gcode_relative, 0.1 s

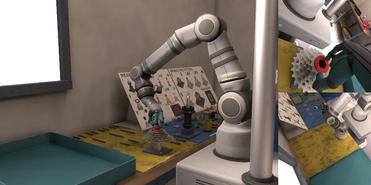R 328 78 887, 0 0 -100, -89 46 0, 22, tips 13 15 91, 14 62 91, 6 37 60. Camera -255 859 1147, 64 -76 -13, -77 -64 -1

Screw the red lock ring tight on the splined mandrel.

G91 G1 X-1.2 Y0.5 Z0.1 A0.0 B0.0 C0.8 S29.0
M100 (thumb) 0.0 -1.4 -0.8
